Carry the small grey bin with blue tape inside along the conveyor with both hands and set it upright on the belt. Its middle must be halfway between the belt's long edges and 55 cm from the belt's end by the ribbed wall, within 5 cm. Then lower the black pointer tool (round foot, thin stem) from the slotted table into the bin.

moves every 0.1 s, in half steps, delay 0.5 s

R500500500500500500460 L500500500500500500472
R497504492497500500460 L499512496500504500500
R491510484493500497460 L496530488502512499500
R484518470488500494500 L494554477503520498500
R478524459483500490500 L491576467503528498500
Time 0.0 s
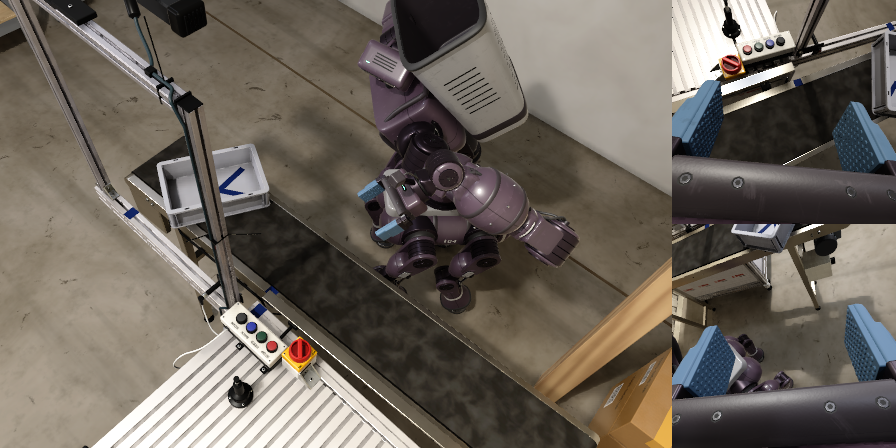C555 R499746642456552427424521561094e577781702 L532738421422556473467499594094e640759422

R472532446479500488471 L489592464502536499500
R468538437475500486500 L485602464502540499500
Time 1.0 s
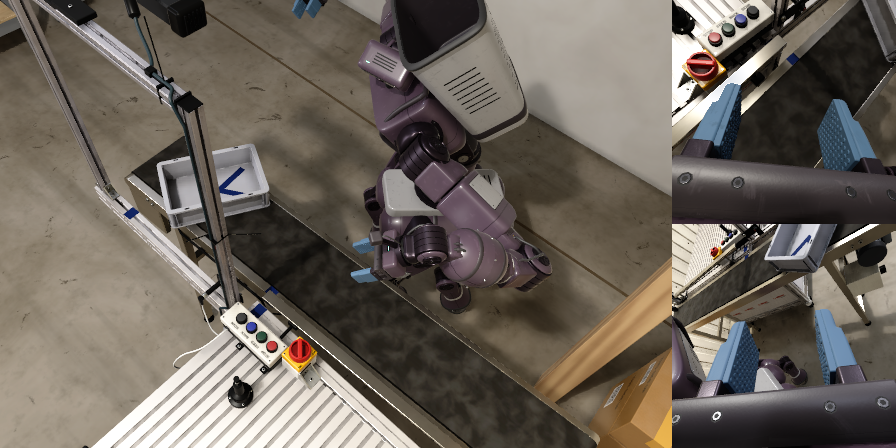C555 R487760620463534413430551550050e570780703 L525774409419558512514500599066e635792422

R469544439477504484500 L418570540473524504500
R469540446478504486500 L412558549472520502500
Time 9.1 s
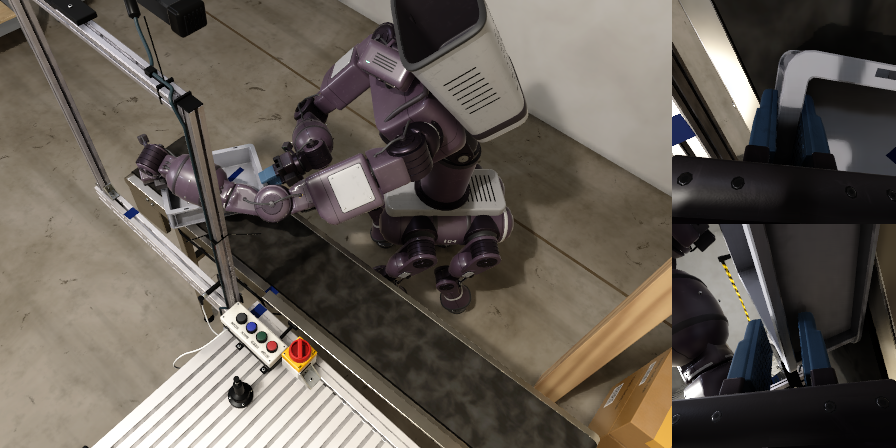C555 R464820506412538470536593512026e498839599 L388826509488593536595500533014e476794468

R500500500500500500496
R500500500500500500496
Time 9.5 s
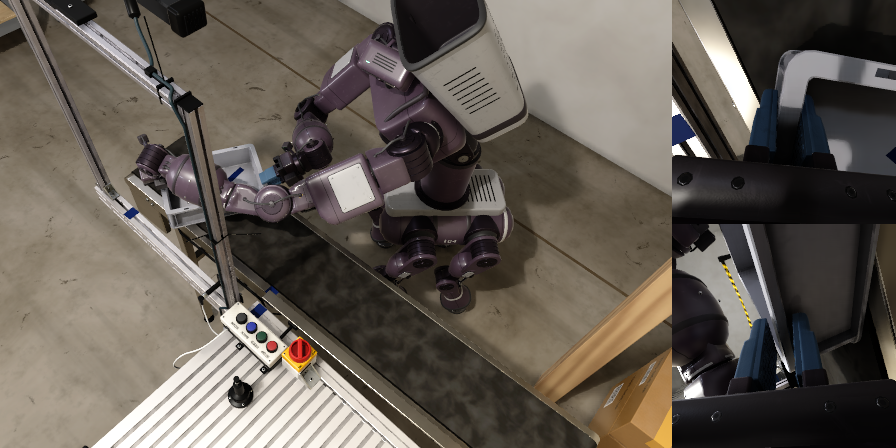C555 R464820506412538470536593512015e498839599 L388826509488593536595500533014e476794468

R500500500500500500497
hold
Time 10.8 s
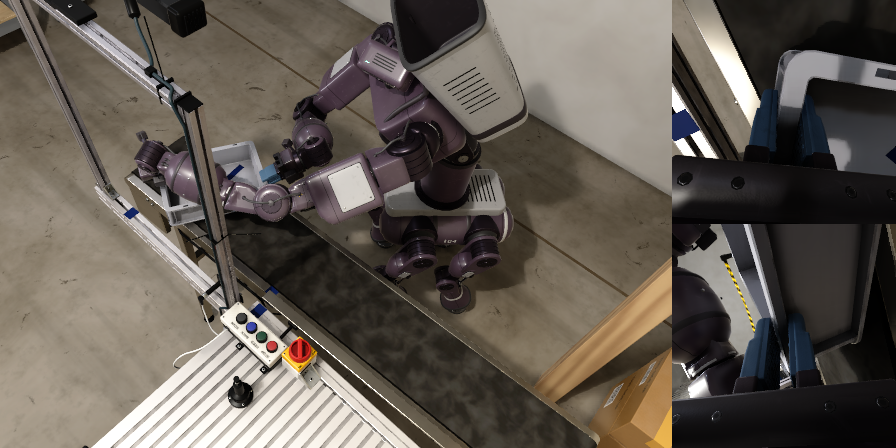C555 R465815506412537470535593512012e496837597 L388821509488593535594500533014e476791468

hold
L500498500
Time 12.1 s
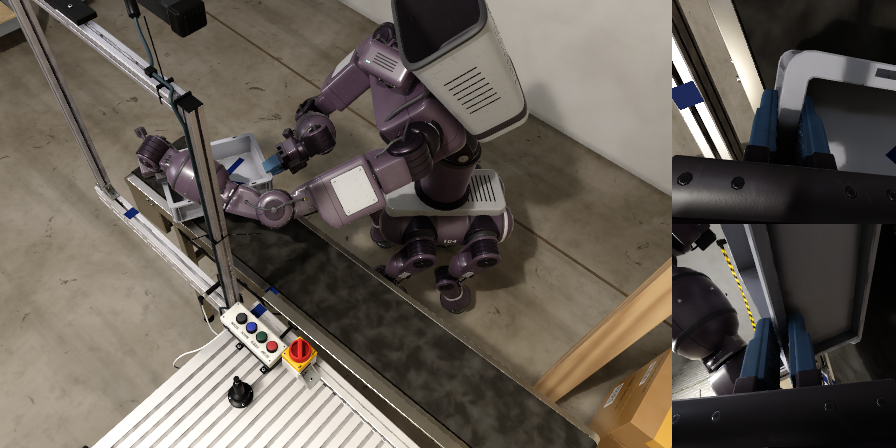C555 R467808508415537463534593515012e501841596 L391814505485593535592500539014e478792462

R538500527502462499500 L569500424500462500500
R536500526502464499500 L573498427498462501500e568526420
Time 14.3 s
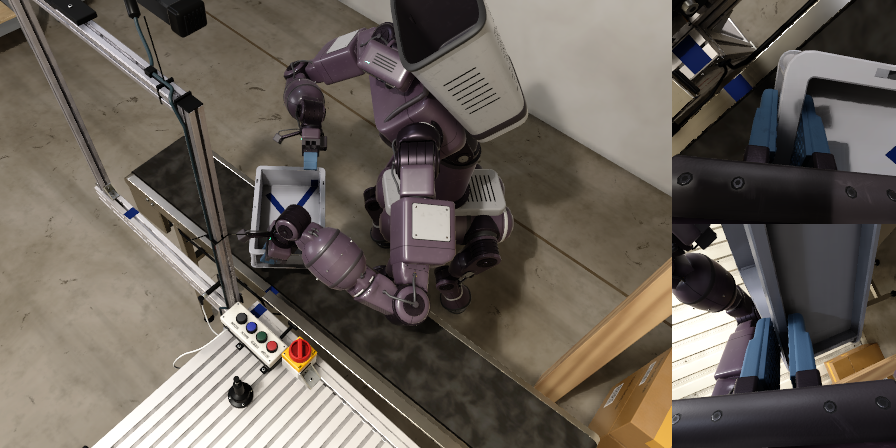C555 R502808506505536407498593536011e486825627 L477813435462592500496499600014e570806402

R546500443503486500500 L595500426497482500500
R543502440503486500500 L596502425499482498500
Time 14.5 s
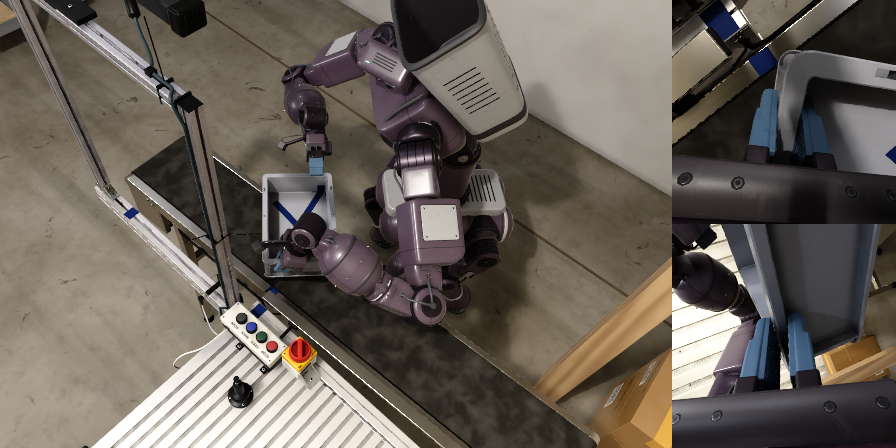C555 R506808502509536407497593536011e486825624 L484813430462592498492499600014e575808403

R541502437503486500500 L595500423497482500500
R543502436504486502500 L596500425497482500500
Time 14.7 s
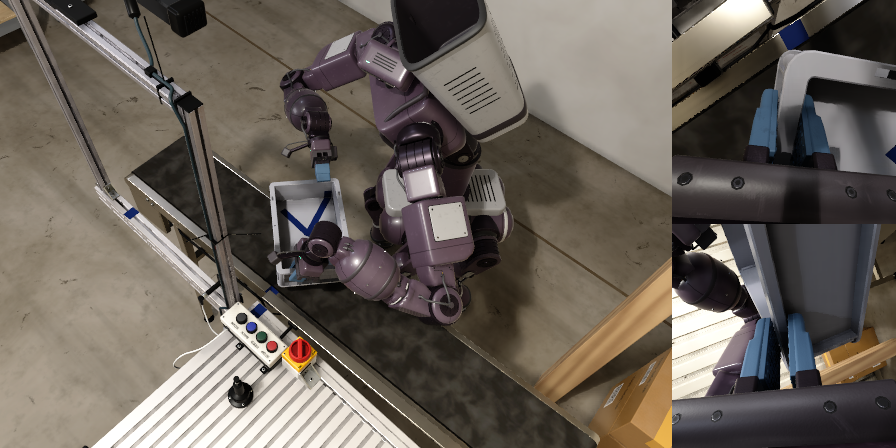C555 R512808495517536408494593536011e484825614 L496814422462592495484498599014e592809406

R540504432504486502500 L595504423499482498500
R538508432504486502500 L594508422499482498500
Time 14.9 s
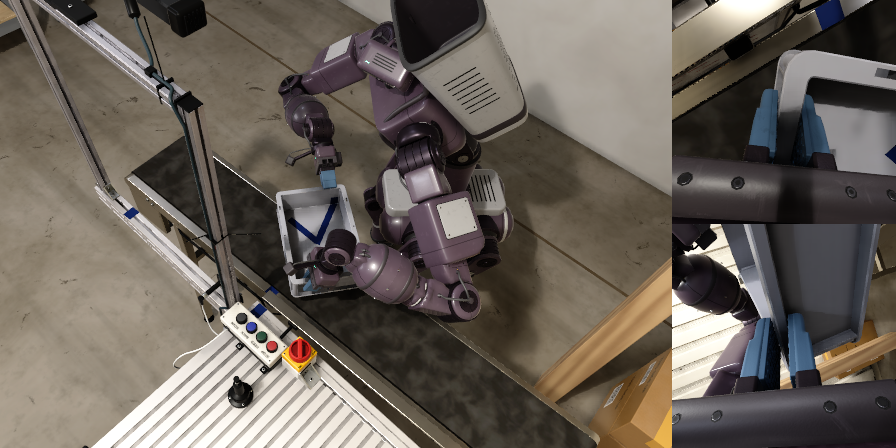C555 R516808491521536409493593535011e484825610 L503813417463592493479499598014e598809407

R538512429504484502500e510480424 L594512422499482498500
R537516427504484502500e513478425 L595514423499482498500
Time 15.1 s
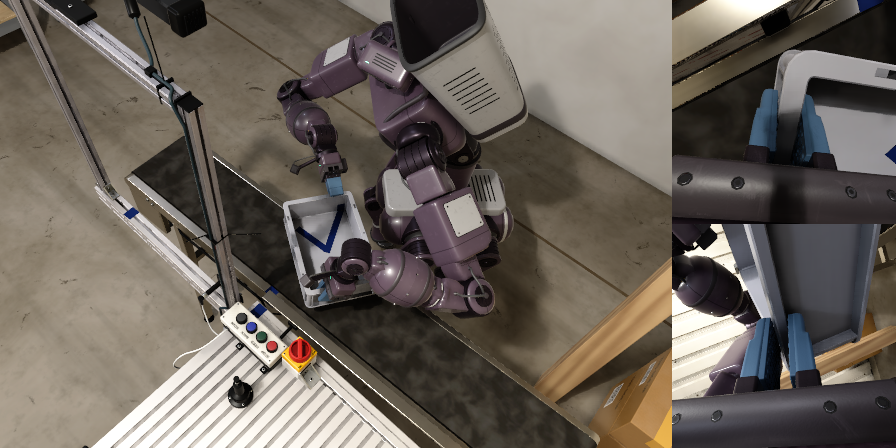C555 R520808485526536410491593534011e483824603 L512814410463592491474499596014e607810411

R536518426503486500500 L595516423499482498500
R536520426504486502500 L594518424499482498500e539500538
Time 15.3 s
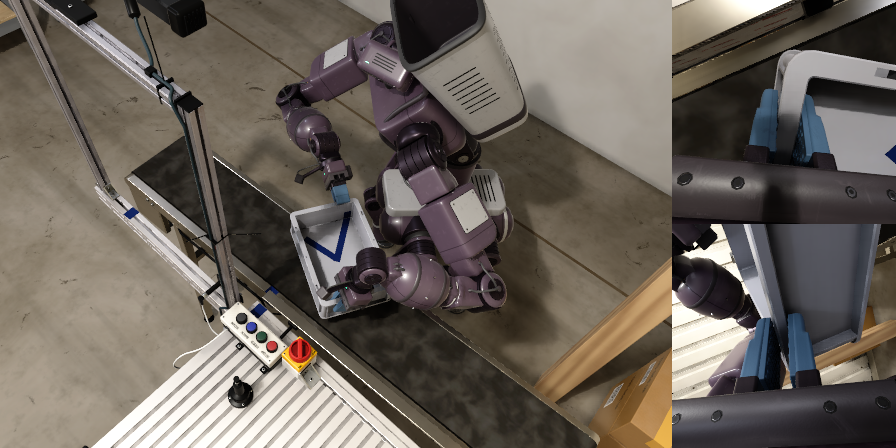C555 R525808478532536412488593534011e483822595 L522814403463592489468499595014e616811416

R535520424502486503500 L592520426499482498500e533498533
R533522425502486503500 L589520428499484498500e527498528
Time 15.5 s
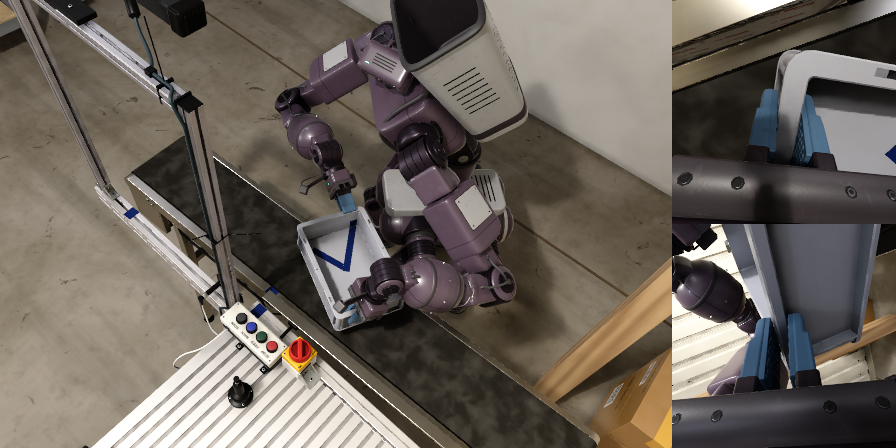C555 R529809471537536414487593533011e483820587 L531814395464592487462499592014e622811421

R527524437502488503500 L577520439498486497500e519498521
R519524450502492503500e537502452 L560520450499488498500e514500517
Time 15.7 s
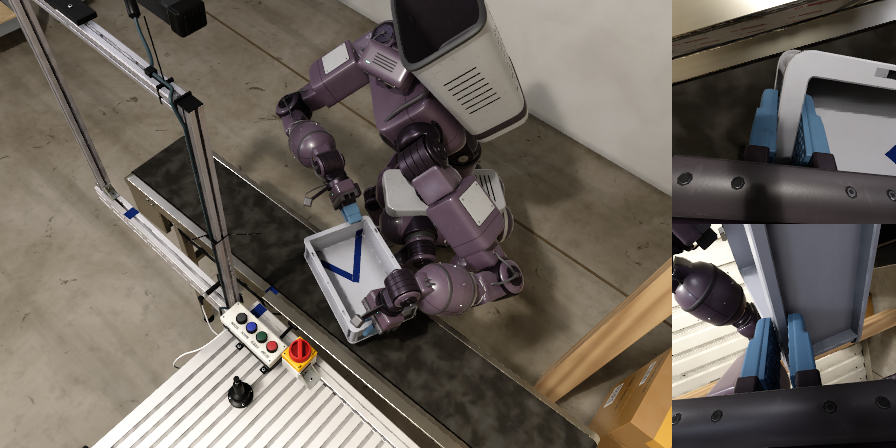C555 R535810461544536418484593532011e485817576 L542816386466592484454498589014e630811428

R511526468502496503500e535516470 L542524466499492498500
R503528480e528522485 L528524478
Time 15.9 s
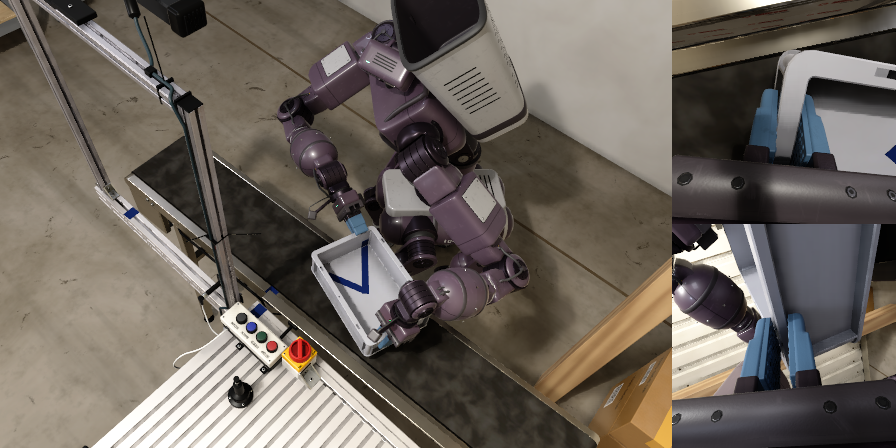C555 R539812453549536421482593531011e487814568 L551818379467593482449498586014e634811431

R497522492e514514495 L516520488499498498500
R494516499e503506500 L508514494
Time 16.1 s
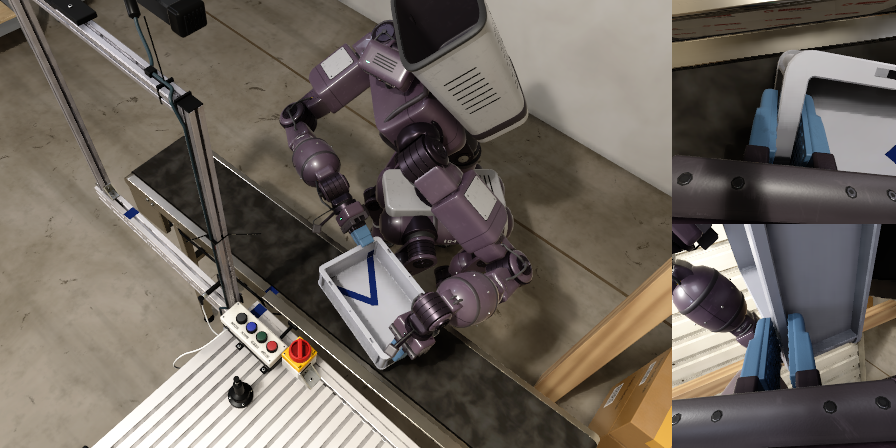C555 R542814446554535424480594529011e491813561 L559820372468593480444499583014e636811434

R494510502e497500502
Re497498502
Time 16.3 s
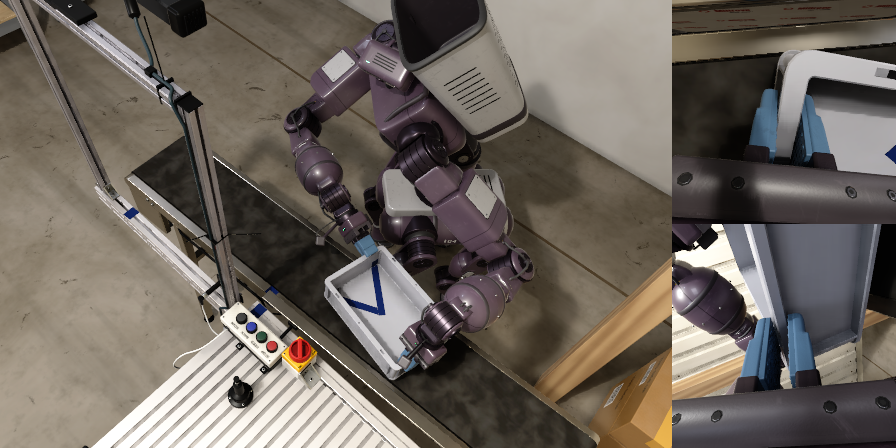C555 R545816441557535426479594528011e495815557 L564822368469593478441499581014e637811435

R492504503504502502500
hold
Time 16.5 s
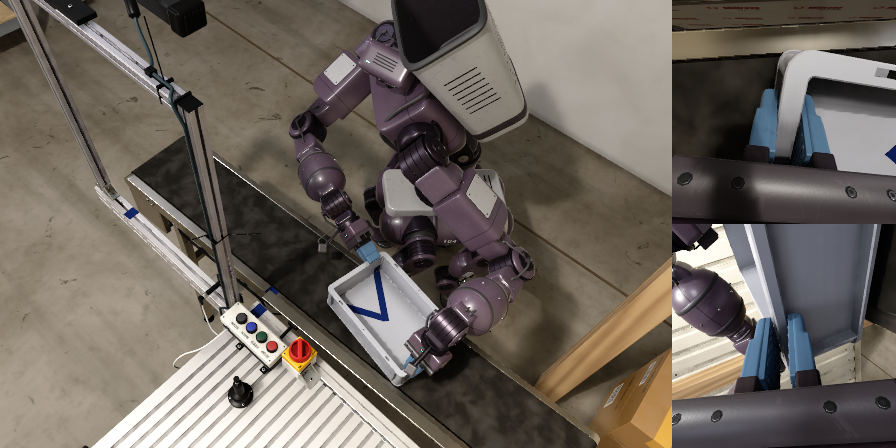C555 R546819439558535426479594528011e497817556 L566825367469593478440499580014e637812436

hold
hold
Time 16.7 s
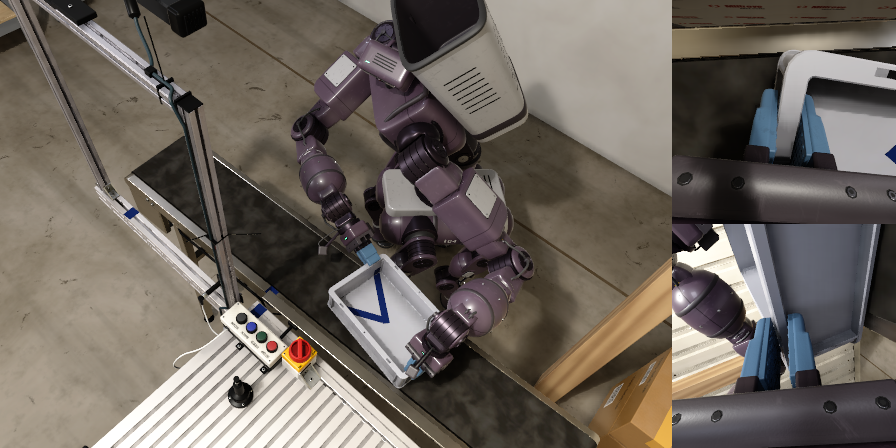C555 R546820439558535426479594528011e498817556 L566826367469593478439499579014e637812436

R500500500499500498500
hold
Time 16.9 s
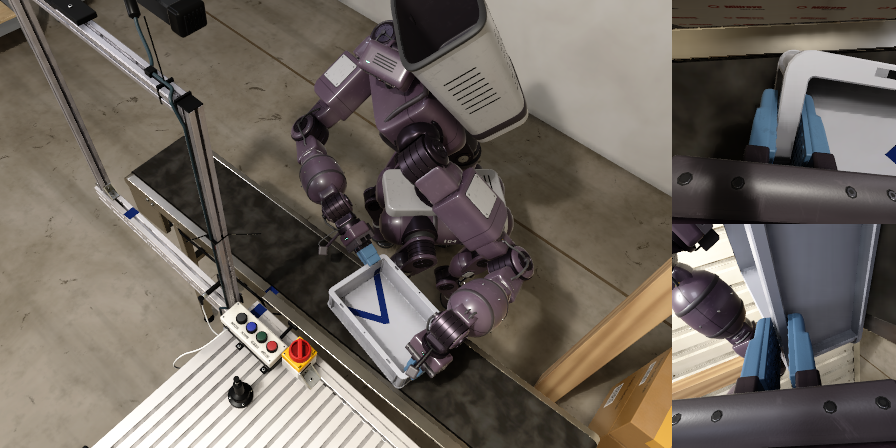C555 R546820439557535426479594528011e498818557 L566826367469592478439499580014e637813436

hold
R498500501504500502500
R500500500499500498500
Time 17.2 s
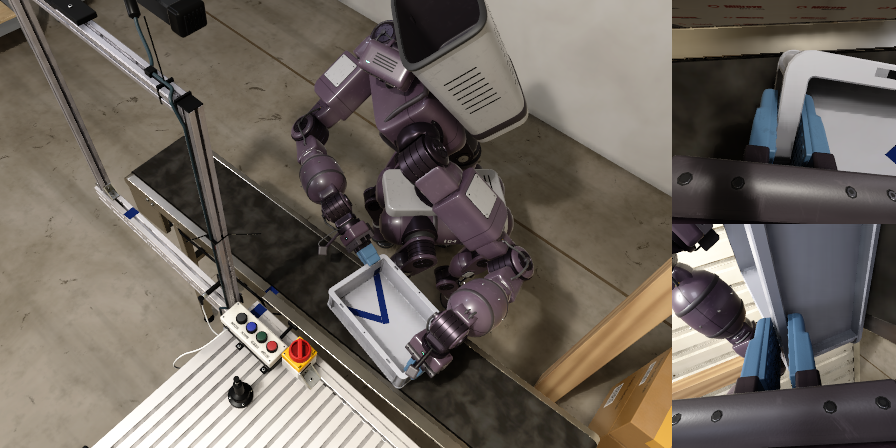C555 R546820439557535426479594528011e498818557 L566826367469592478439499579014e637813436

hold
hold
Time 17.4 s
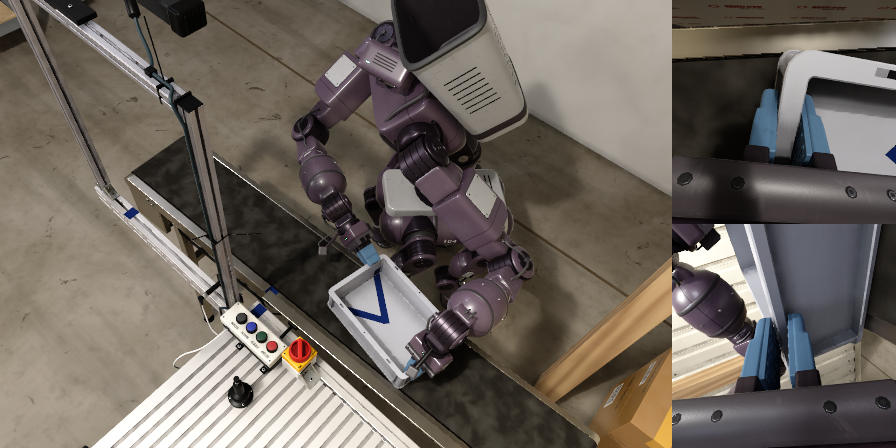C555 R546820439558533426480594527011e498818557 L566826367469592478439499579014e637813436

hold
hold
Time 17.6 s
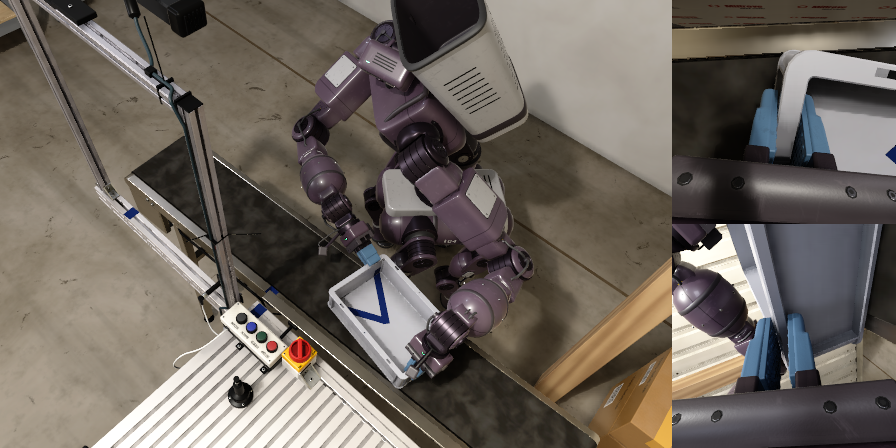C555 R546820439558533426480594527011e498819557 L566826367469593478439499579014e637813436

R500500500499500498500
hold
